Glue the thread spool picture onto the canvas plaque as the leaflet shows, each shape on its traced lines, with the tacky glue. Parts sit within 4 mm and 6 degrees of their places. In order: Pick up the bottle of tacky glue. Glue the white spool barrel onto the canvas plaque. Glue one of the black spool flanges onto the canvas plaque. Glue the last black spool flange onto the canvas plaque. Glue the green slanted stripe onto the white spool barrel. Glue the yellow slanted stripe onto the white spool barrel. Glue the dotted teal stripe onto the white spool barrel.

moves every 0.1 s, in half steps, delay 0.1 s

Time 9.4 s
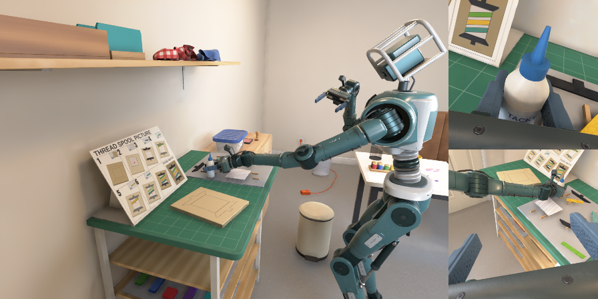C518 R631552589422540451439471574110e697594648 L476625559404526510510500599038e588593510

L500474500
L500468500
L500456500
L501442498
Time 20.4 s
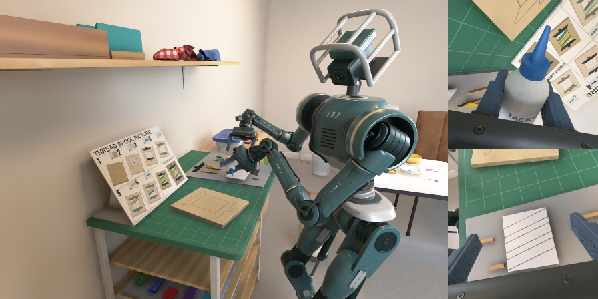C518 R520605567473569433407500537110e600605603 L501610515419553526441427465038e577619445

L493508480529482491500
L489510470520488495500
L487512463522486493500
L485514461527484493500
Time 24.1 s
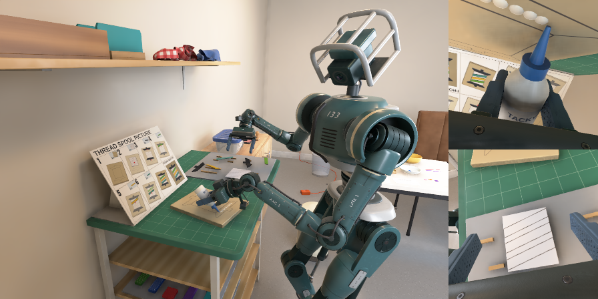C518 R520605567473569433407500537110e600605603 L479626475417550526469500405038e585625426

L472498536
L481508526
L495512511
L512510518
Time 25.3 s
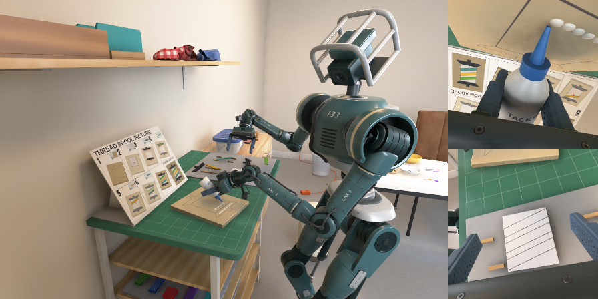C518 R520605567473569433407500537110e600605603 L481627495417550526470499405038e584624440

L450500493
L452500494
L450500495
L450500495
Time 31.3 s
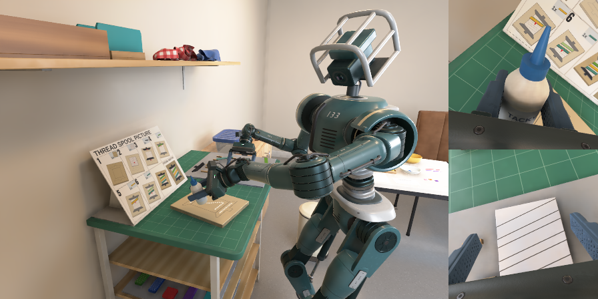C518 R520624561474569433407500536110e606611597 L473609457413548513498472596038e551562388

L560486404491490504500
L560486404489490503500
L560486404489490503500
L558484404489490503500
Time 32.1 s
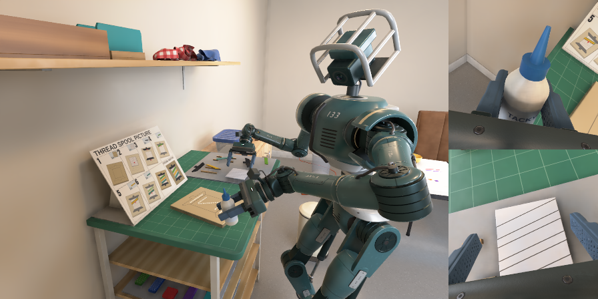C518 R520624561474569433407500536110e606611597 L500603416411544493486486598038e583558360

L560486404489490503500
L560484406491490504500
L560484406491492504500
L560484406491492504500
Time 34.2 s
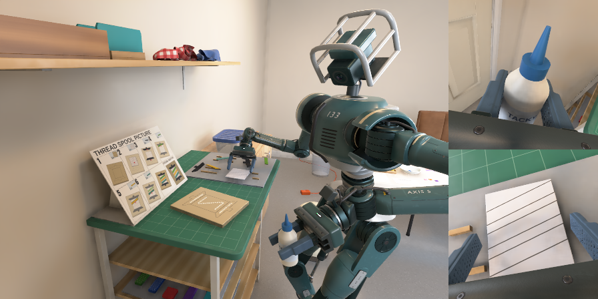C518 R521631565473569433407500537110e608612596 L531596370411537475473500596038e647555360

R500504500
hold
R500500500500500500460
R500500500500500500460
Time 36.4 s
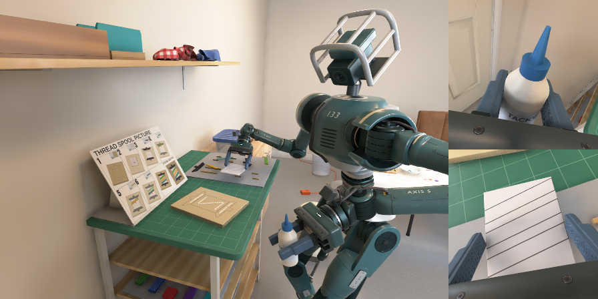C518 R514621557467570436411500546099e603612596 L531596370411537475473500596038e647555360

R453476444500538500500e465520474
R456482447500538500500e464520470
R457486450500538500500e465520466
R461488451500538500500e465518462
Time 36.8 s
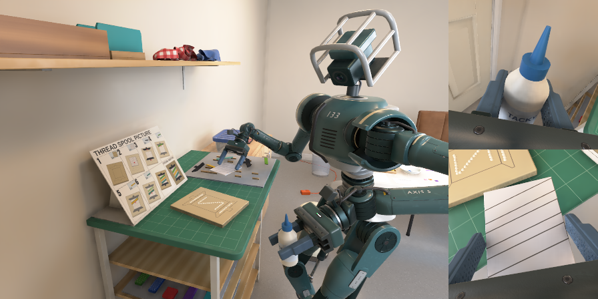C518 R505617546451570448427500569099e596616591 L531596370411537475473500596038e647555360

R465488452500538500500e462520457
R469490453500538500500e461522451
R471492453500538500500
R473494454500538500500
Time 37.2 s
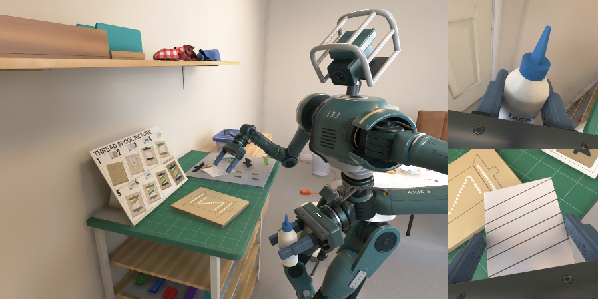C518 R497615535439570463449501586099e588620582 L531596370411537475473500596038e647555360

R475496454500538500500
R477496453500536500500e458504454
R481496454500534500500e438468517
R484498457500532500500e412422576
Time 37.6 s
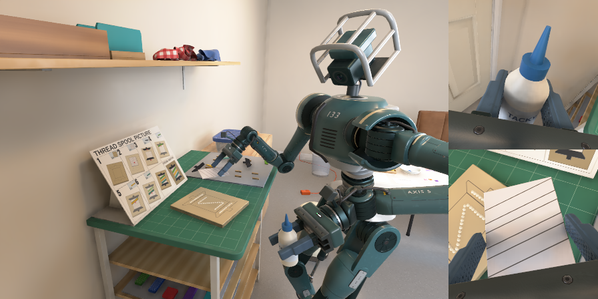C518 R492614525431570481475501597099e579623570 L531596370411538475473500596038e647555360

R487502463500530500500e396392582
R491504464500532500500e393392546
R491504463500534500500e400408503
R493506457500536500500e410428464
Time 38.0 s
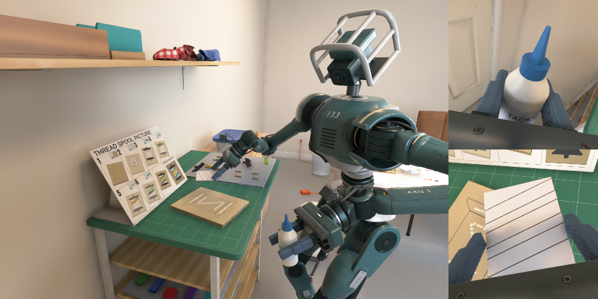C518 R489614516428569498498501600099e558604582 L531596370411537475473500596038e647555360

R497506448499536498500e422448434
R503508443498538499500e435466415
R507510440500538500500e448476406
R512514437500538500500e458480400
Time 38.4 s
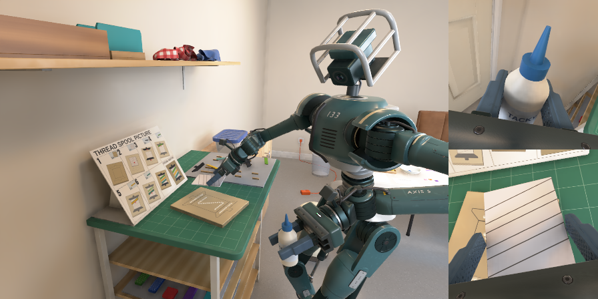C518 R489616505430570517525502597099e542592570 L531596370411538475473500596038e647555360

R519518435500536500500e467480398
R523524434499534502500e478482403
R522528440499528502500e485480414
R514528454e491482440
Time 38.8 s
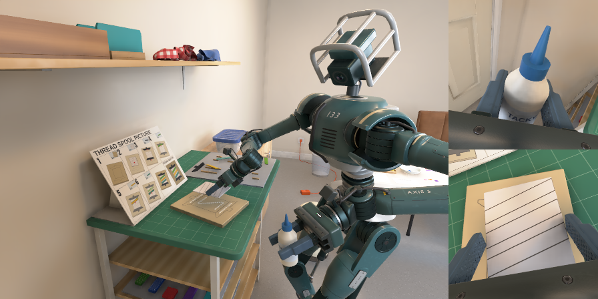C518 R493620491437569534550502587099e534588549 L531596370411538475473500596038e647555360

R508524471498504499500e496488468
Re499494489
R501504498
hold
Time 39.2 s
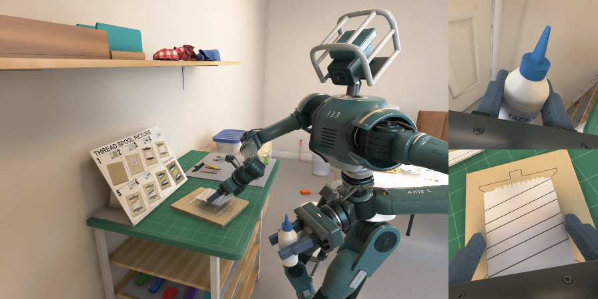C518 R494624486438570537553503585099e533586540 L531596370411537475473500596038e647555360

hold
R484514506502500501500e496492501
R470528511502502501500e493486502
R475526510e494486500
R491518504e495488497
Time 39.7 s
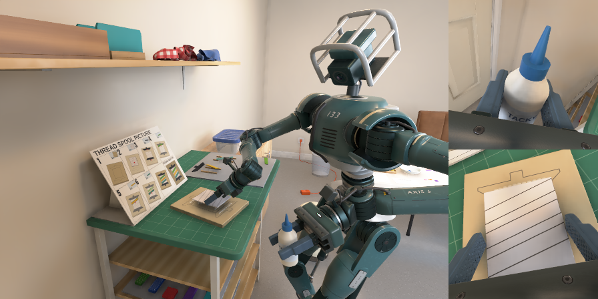C518 R491627487438569537554502584099e532584540 L531596370411537475473500596038e647555360

R500514500e496490499
R500512500e497492497
R500510500e497492497
R500508500e497492497
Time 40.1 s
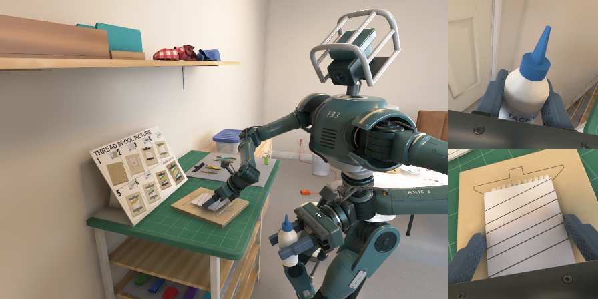C518 R490631487439569537554502584099e532582540 L531596370411537475473500596038e647555360

Re499494498
R500502500500500500511
hold
hold
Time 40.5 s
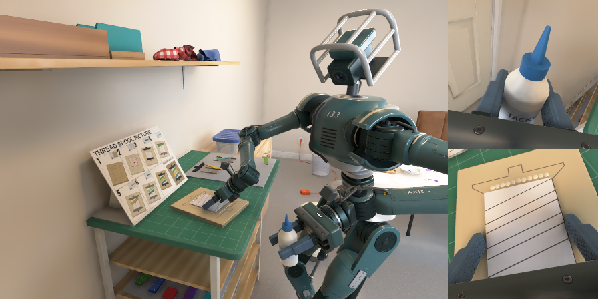C518 R490632487439569537554502584100e531581540 L531596370411537475473500596038e647555360

hold
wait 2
R500496500
R500492500e494484498
R500488500e492478500
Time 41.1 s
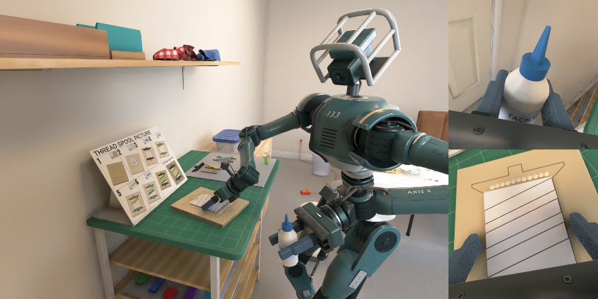C518 R490632487439570537554502584110e531581540 L531596370411537475473500596038e647555360

R499486502499500502460e492476500
R497480510500500500460e490468508
R494470521500500500460e487456517
R490462539500500500460e485440533
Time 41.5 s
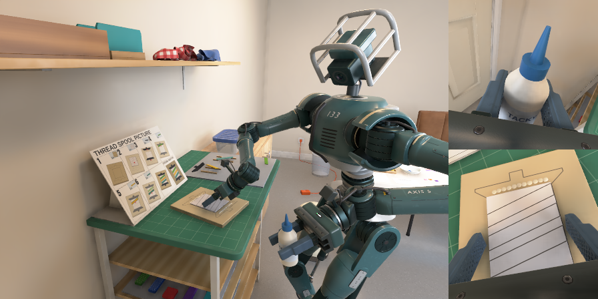C518 R490629488438569537554502584095e529575540 L531596370411537475473500596038e647555360

R485456558500498500460e486426552
R479456579501496498460e493430573
R476462591501496498466e503444590
R475470597501494498500
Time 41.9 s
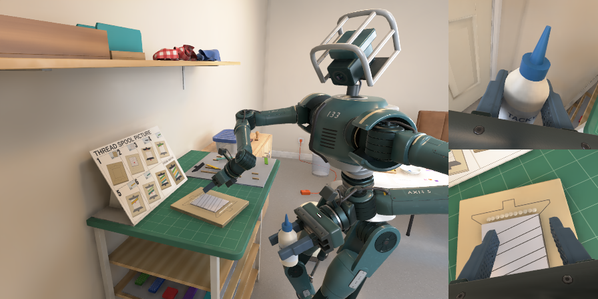C518 R487620499438569536552502585059e527561551 L531596370411537475473500596038e647555360

R476476599501494498500
R476482601502492501500
R474488601502492501500
R473492603501492498500
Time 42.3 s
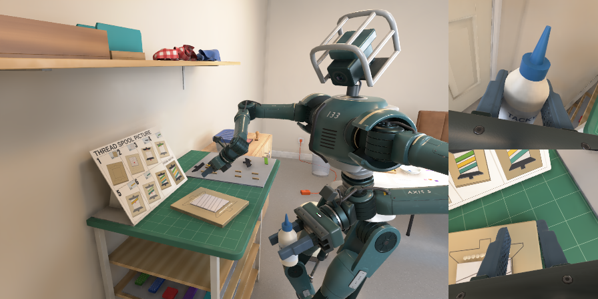C518 R482614520436569533548502588034e531555572 L531596370411537475473500596038e647555360

R473494603501492498500e548484585
R475500603501492498500e552490580
R476502601500492500500e556496572
R475508603502492501500e557498567
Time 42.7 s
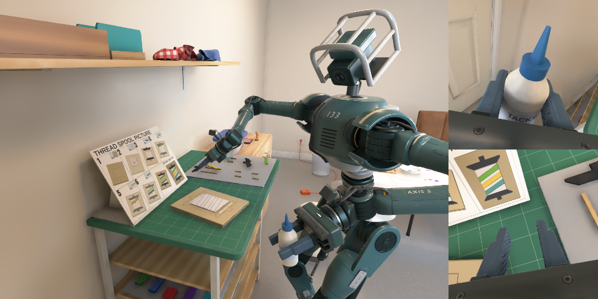C518 R476613542435570530542501591034e541552591 L531596370411537475473500596038e647555360

R474510601502492501500
R474512601500492500500
R476518601501492498500
R476526599501494498500 L500500500
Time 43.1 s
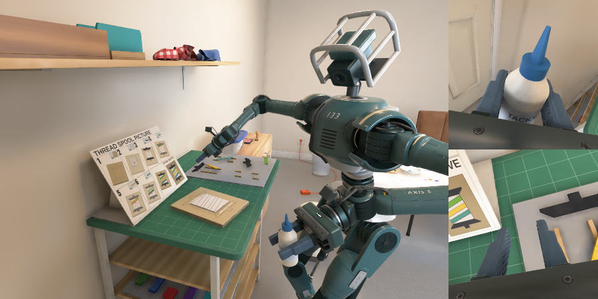C518 R470615564433569526537500593034e553553603 L531596370411537475473500596038e648555360

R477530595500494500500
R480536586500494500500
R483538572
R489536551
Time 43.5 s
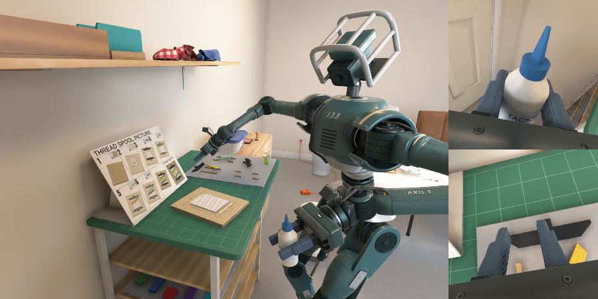C518 R465621584432570523532500595034e561555609 L531596370411537475473500596038e648555360

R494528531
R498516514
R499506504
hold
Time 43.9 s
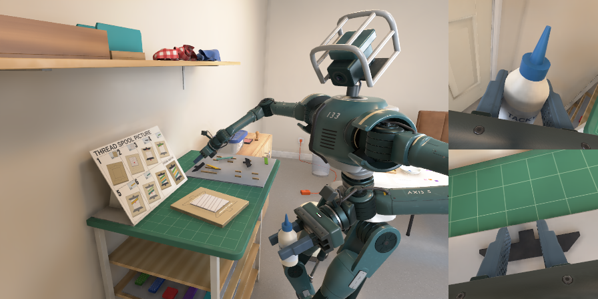C518 R464627592432570523532500595034e562558610 L531596370411537475473500596038e648555360

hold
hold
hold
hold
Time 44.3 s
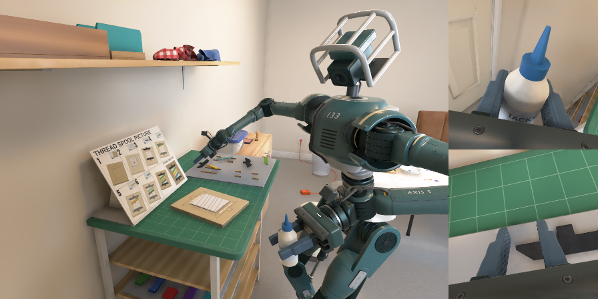C518 R464628592432570523532500595034e561558610 L531596370411537475473500596038e648555360

R504486499
R509472496e509484506
R520458495
R527450491
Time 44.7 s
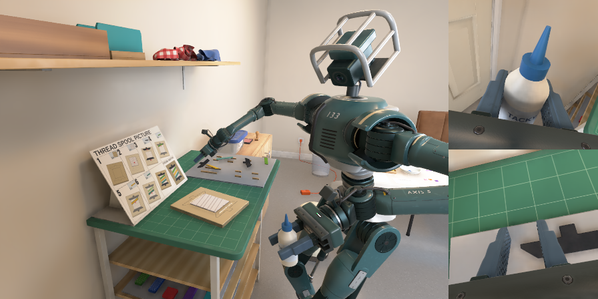C518 R464625591432570523532500595034e563556610 L531596370411537475473500596038e647555360

R534446488
R536448489
R529460491
R520472493
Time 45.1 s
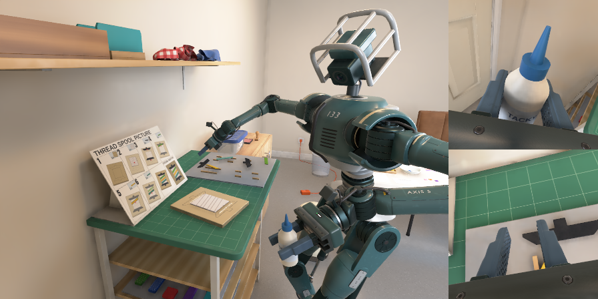C518 R471614589432570523532500595034e569553614 L531596370411537475473500596038e647555360

R510486494
hold
R500500500
hold
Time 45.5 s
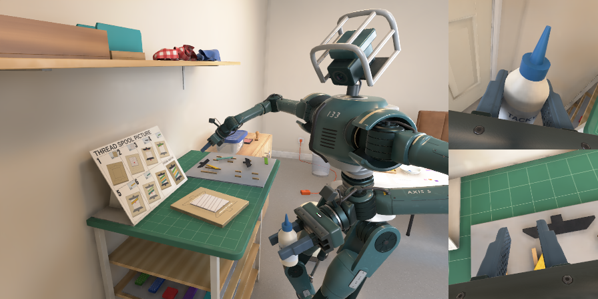C518 R474610588432570523532500595034e572553615 L531596370411537475473500596038e647555360

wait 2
R497508512
R493520527
R490534545
R487544557
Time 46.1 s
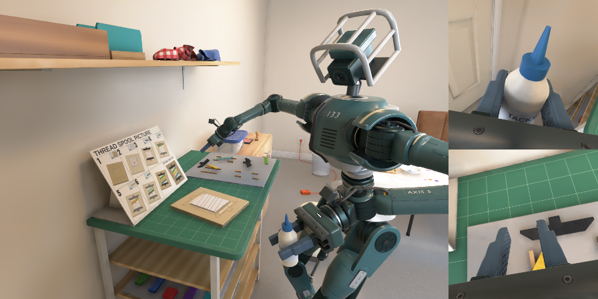C518 R473612591432570523532500595034e572553616 L531596370411537475473500596038e647555360

R487552559
R488556553499502502500
R492548537
R497536520
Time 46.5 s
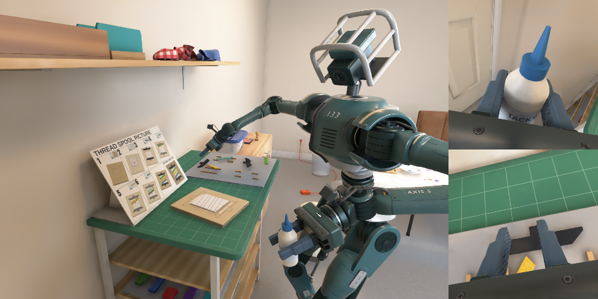C518 R471622602432569523532500595034e572556615 L531596370411537475473500596038e647555360

R498520508e492496498
Re495496497
hold
hold
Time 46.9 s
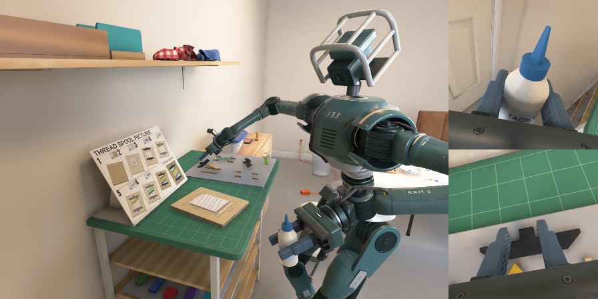C518 R470627605432569523533500595034e571556615 L531596370411538475473500596038e647555360

R490514506
R481526510501500498500
R485528509
R495522503
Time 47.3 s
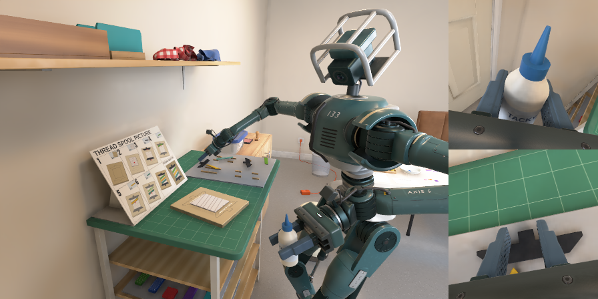C518 R468630606432570524533500595034e568557614 L531596370411537475473500596038e647555360

R502514501
R500508500
hold
R500502500
